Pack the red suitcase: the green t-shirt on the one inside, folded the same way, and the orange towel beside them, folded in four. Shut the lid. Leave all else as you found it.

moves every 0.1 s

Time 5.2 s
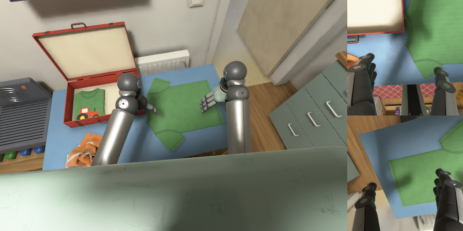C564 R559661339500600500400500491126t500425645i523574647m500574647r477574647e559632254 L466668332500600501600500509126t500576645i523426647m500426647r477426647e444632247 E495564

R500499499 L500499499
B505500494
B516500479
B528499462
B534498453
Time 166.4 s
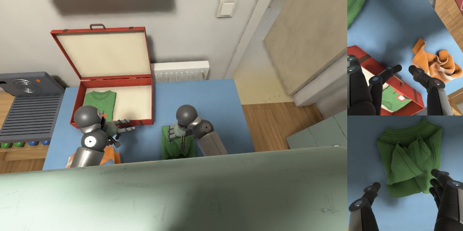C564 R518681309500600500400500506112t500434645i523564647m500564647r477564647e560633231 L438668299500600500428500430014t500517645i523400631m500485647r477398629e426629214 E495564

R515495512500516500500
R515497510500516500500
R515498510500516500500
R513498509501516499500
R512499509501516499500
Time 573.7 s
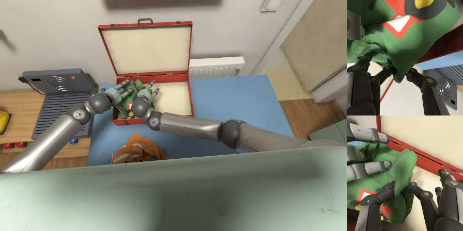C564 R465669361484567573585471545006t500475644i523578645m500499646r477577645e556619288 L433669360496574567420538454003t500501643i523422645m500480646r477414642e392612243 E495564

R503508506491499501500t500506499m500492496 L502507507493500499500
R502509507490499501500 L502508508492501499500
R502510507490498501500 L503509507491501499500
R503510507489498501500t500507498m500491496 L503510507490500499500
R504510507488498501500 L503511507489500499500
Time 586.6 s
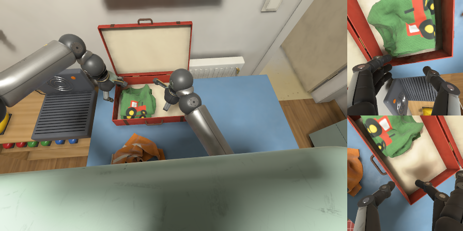C564 R501654341481595526539483590044t500468645i523602629m500530646r477602629e556632255 L432661359498598520473519406067t500549645i523464647m500464647r477464647e390578287 E495564

R505502472498487501500 L512509502499489498500t500489500i500505500m500504500r500505500e509496511
R505504469497486501500e491502472 L511510503499489498500t500490500e510498510
R505505468497485502500e491500472 L510510504500489498500t500494500i500501500m500501500r500501500
R504506468497485502500e489498471 L510510504500489498500i500503500m500503500r500503500
R503507468497486501500 L509511504499489498500t500499500i500501500m500501500r500501500
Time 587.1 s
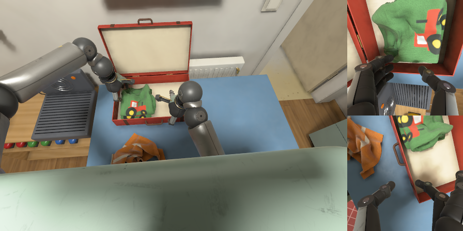C564 R503657324472595515514488598044t500468645i523602629m500530646r477602629e551632238 L438667362498598518494518402054t500539645i523467647m500467647r477467647e395579292 E495564

R502507469497486501500e494498477 L506510504499490498500t500496500
R501507471497487500500 L504509503499492498500t500495499i500502499m500502499r500502499
R499507473497489499500 L502509502500494499500t500499500i500499500m500499500r500500499
R499507474497490499500 L502508502t500499500i500499500m500499500
R498508475498491499500 L501507502500499500500t500499500r500499500
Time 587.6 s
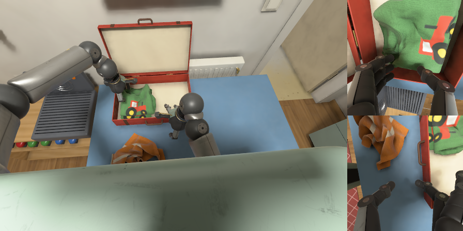C564 R503661309471596504492493599044t500468645i523602629m500530646r477602629e551631227 L439672364498599517506517402051t500536645i523467647m500467647r477468646e399582293 E495564

R497508476498492498500 L500506502
R497508478498492498500 L500506501499499500500
R497508480498493498500 L501505501
R497509482498493498500 L501504501500499500500
R497509483498494499500 L501504500
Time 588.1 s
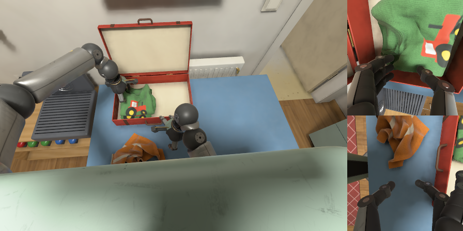C564 R501666298475597497478497597044t500468645i523602629m500530646r477602629e554631222 L439676365498599516508516402050t500535645i523467647m500467647r477467646e402583294 E495564

R496508483498494499500 L500504500500499500500
R496507485498494499500 L500503500
R497505489499495499500 L501502500
R499502494
hold
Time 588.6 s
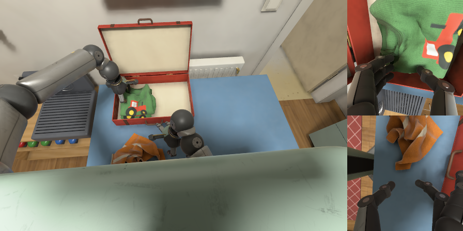C564 R499669293477597493471500596044t500468645i523602629m500530646r477602629e556630219 L439677366498599515508516402050t500535645i523467647m500467647r477467646e403584295 E495564

L501499499
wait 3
R501500500 L500500500
hold
R501500500
hold
hold
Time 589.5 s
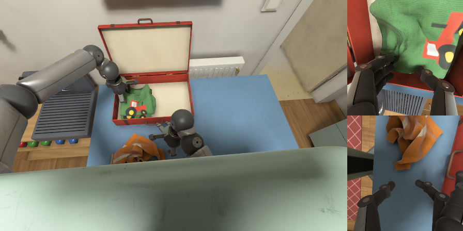C564 R499669293477597493471500596044t500468645i523602629m500530646r477602629e555630219 L438678366498599516508516402050t500535645i523467647m500467647r477467646e403584295 E495564

L501501499499500500500t500501500i500498500m500498500r500498500
L501503499t500505500i500495500m500495500r500494500
L500505500499500500500t500508500i500491500m500491500r500491500
L499506500498500500500t500509500i500491500m500492500r500491500
L499507501497500500500i500494500m500494500
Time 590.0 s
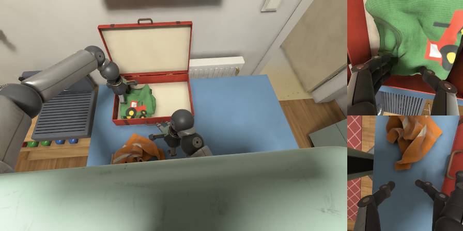C564 R499669293477597493471500596044t500468645i523602629m500530646r477602629e555630219 L438681366499599512508513401065t500542645i523459647m500459647r477459646e405585296 E495564

L500507501t500505500
L500506501498500500500t500504500
L498506502497500500500
L498506503497500499500
L499506503497500500500
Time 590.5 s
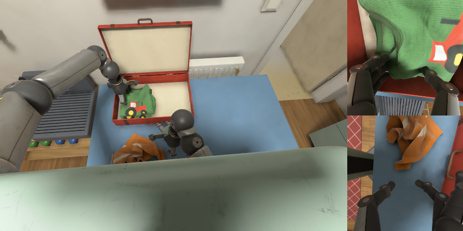C564 R499669293477597493471500596044t500468645i523602629m500530646r477602629e555630219 L437685368500600507508507401071t500546645i523457647m500457647r477457646e411585299 E495564

L499504503498500500500
L499502502499500500500
L499501501
L500501500t500498501
hold
Lt500497501
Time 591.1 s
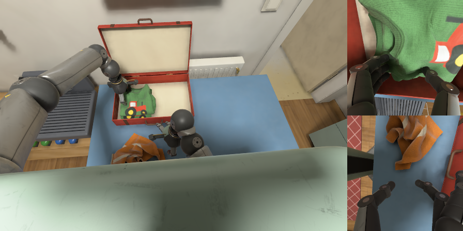C564 R499669293477597493471500596044t500468645i523602629m500530646r477602629e555630219 L436686369500600505508505400072t500547645i523457647m500457647r477457646e415585301 E495564

Lt500497500i500501500m500501500r500502500
Lt500493500i500503500m500503500r500504501
Lt500489499i500505500m500506500r500506500
Li500505500
Li500504500m500504500r500504500
Li500504500m500504500r500503500
Lt500497500r500503500
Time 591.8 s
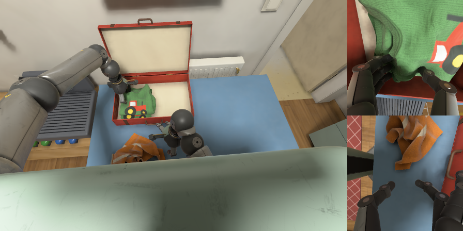C564 R499669293477597493471500596044t500468645i523602629m500530646r477602629e555630219 L436686369500600505508505400058t500539644i523463647m500464647r477464646e415585301 E495564

Li500503500
Lm500502500
Lt500498500
L501495499
L501486499t500499500
L500478499502500500500r500501500
L500474499502501501500
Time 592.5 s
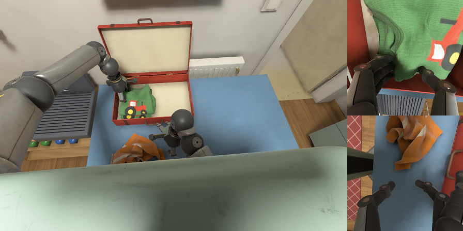C564 R499669293477597493471500596044t500468645i523602629m500530646r477602629e555630219 L436681368500600506508506401055t500538645i523465647m500466647r477465646e411583300 E495564

L500472496502505501500
L500472491503509501500t500501500i500498500m500497500r500497500
L498473485503513502500t500504500i500494500m500494500r500494500e474487490
L498474480504515502500t500506500i500492500m500492500r500491500e471482489
L498478477503516501500e473480490
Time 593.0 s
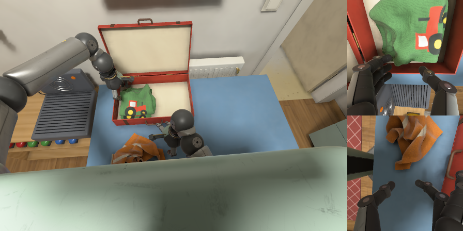C564 R499669293477597493471500596044t500468645i523602629m500530646r477602629e555630219 L436667363498599512490512401062t500541645i523461647m500461647r477461647e398577295 E495564

L498484477501516501500r500496500e478481491
L499488478499516502500e485484494
L499490479499517502500e488486495
L499491479499517502500e488486494
L499492479499516502500e489488494
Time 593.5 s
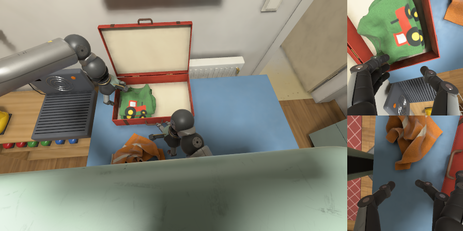C564 R499669293477597493471500596044t500468645i523602629m500530646r477602629e555630219 L434660351499599513459512409068t500544645i523458647m500458647r477457646e388568290 E495564

L499493479498515502500e491492494
L499495479498515502500e492496493
L500495482499514501500e492495493
L500497483499512501500e494498494
L500498485499510502500e495499495
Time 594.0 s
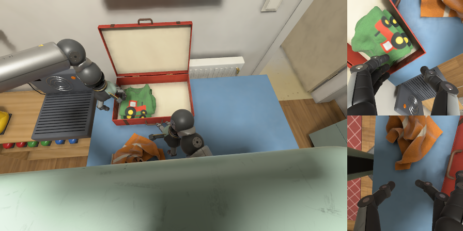C564 R499669293477597493471500596044t500468645i523602629m500530646r477602629e555630219 L434658341499599511437508423068t500544645i523458647m500458647r477457646e383565286 E495564

L501499486499509501500e496499496
L500498490499507501500
L500498495
hold
hold
Lt500501501i500499500m500499500
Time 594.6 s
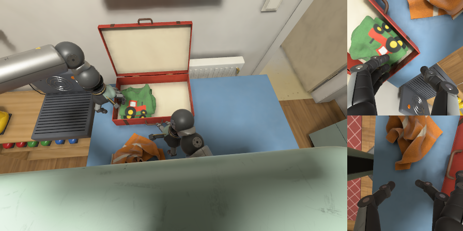C564 R499669293477597493471500596044t500468645i523602629m500530646r477602629e555630219 L433657337499599510429506430069t500544645i523458647m500458647r477457646e382564285 E495564

Lt500506502i500491501m500495501r500492501
Lt500512503i500474499m500485502r500474499
Lt500525501i500457493m500477501r500452490
Lt500524500i500456487m500478500r500452484
Lt500518498i500469486m500483498r500469486
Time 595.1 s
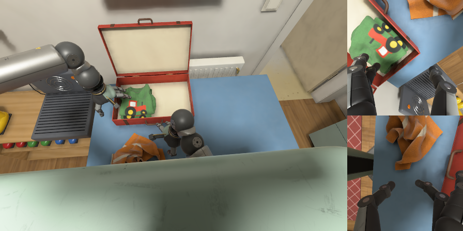C564 R499669293477597493471500596044t500468645i523602629m500530646r477602629e555630219 L433657337499599510429506430117t500568647i523411639m500433648r477408637e382564285 E495564

Lt500511498i500484489m500490498r500485490
Lt500505499i500491492r500493494
Lt500504499i500491492
Rt500502500m500499500 L501499498t500500499i500493494m500501500
R500502499t500505500m500495500 L502500496500504500500t500495499m500505500
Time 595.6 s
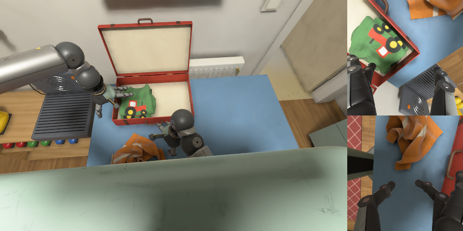C564 R499669293477597493471500596043t500469645i523602629m500530646r477602629e555630219 L434657337499599510429506430126t500574645i523400632m500427647r477400631e382564285 E495564

R498505498 L503500493500508500500t500492500m500508500
R497506497500500499500t500505500m500495500 L503500491499510501500t500490500m500510500
R498507496501500499500t500505500m500495500 L503500490499512501500t500490500m500510500
R498508497t500503499i500500501m500496499r500500501 L504500490499513501500t500491499m500511499
R497509497501499500500t500508498i500498502m500489497r500498502 L504501489498514501500t500493499m500510499
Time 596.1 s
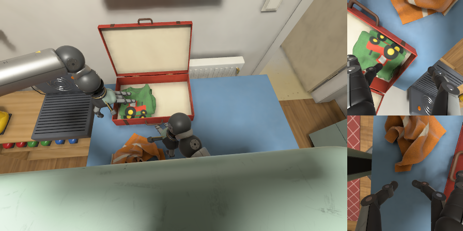C564 R497673292478597494471499596029t500476645i523603629m500522646r477603629e557631220 L435658332500600508415504447099t500560645i523400631m500444647r477400632e381564284 E495564

R496509497501499499500t500501500i500500501m500500501r500500501 L505502489498515501500t500494500m500510500e501494503
R496510497t500505499i500498502m500494499r500498502 L505502488498516501500t500494500m500510500e501490504
R497510497501500499500t500498501i500501499m500504502r500501499 L505502488499516501500t500493500m500511500e501492503
R497510496m500503501 L505503488499516501500t500492500m500512500
R497511497 L504503488498516501500t500491500m500512500
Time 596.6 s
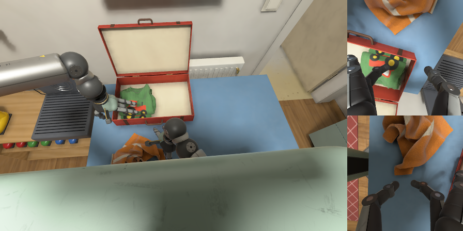C564 R495679291480598495470499595025t500478644i523602630m500520646r477602630e559631221 L437660327500600506404502472078t500553645i523399631m500458646r477400632e381561285 E495564

R497511497501499499500 L504504488498514500500t500491500m500512500
R496510497 L505505488498513500500t500491500m500512500
R497511497 L504505489499513500500t500491500m500510500
R497510497501500500500 L504505490499513500500t500491500m500505500
R497510496501499499500 L504505490498512500500t500491500m500504500
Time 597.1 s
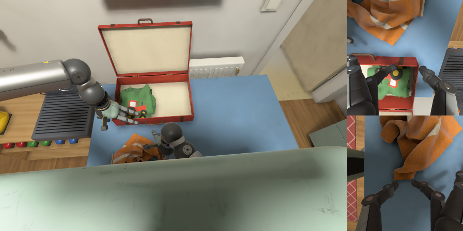C564 R493686290481598496469498595028t500477645i523602629m500522647r477603629e561631222 L439663321501600502400501500049t500540645i523399631m500473647r477400632e381563285 E495564

R498509497 L504505490498511500500t500490499
R499508498 L504505491499511499500t500489499
R498507498 L503505492499510499500t500498499m500504499
R498506498501500499500 L503504494499507500500t500494499i500501500m500511497r500499499
L502502496500504500500t500498500i500498498m500499500r500497497
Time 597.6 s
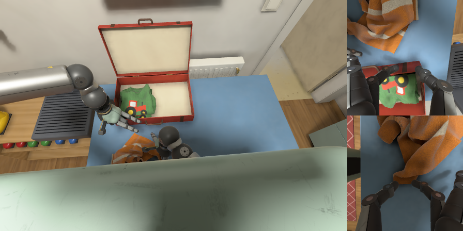C564 R491690289483598497468497595028t500477645i523602629m500522647r477603629e562632223 L440666317502600500401502517032t500530644i523401633m500481645r477401632e381564285 E495564

Lt500496500
R501500499 L501499499m500500501r500497497
Lm500497501r500496496
Li500496496
R500502500 Lm500497500r500496496
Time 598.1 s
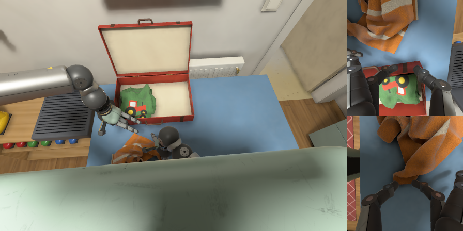C564 R491690289483598497468497595028t500477645i523602629m500522647r477603629e562632224 L440667317502600500402502517034t500528644i523400632m500476647r477401632e381564284 E495564

R499504500501501499500
R498506500501501498500
R499508499501501498500
R500507499
R501506499
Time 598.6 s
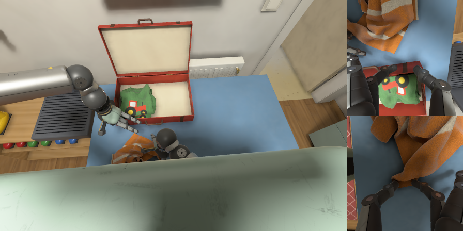C564 R491694289485599498470497595028t500477645i523602629m500522647r477603629e564632227 L440667317502600500402502517035t500527644i523400632m500475646r477401632e381564284 E495564

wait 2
R501501499
hold
Rt500501500m500499500
Rt500505500m500495500
hold
Rt500505500
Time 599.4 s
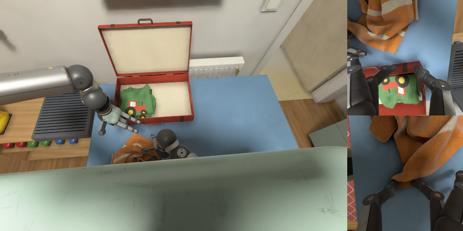C564 R490694289485599499470497595024t500479645i523602629m500520646r477603629e564632227 L440667317502600500402502517035t500527644i523400632m500475646r477401632e381564284 E495564

Rt500505500m500496500
Rt500505500m500496500
Rt500505500m500496500
Rt500505500m500496500
Rt500505500m500496500
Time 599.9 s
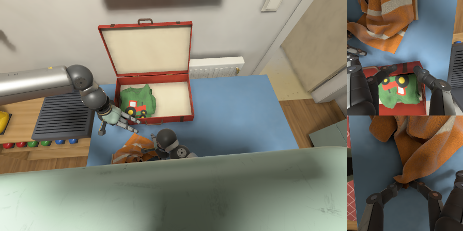C564 R490694289485599499470497595012t500485645i523602629m500515646r477603629e564632227 L440667317502600500402502517035t500527644i523400632m500475646r477401632e381564284 E495564

Rt500505500m500496500
Rt500505500m500496500
Rt500505500m500496500
Rt500505500m500496500
Rt500505500m500495500
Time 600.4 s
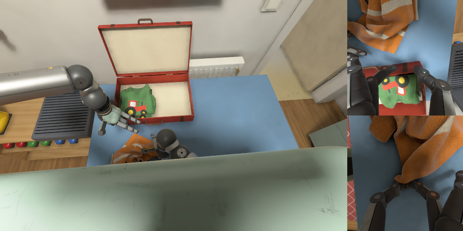C564 R490694289485599499470497595003t500491645i523602629m500511647r477603629e564632227 L440667317502600500402502517035t500527644i523400632m500475646r477401632e381564284 E495564

Rt500506500m500495500
Rt500506500m500499500
Rt500507497i500499501m500491496r500499501
Rt500513493i500495504m500481491r500495504
Rt500517490i500494505m500474487r500494505
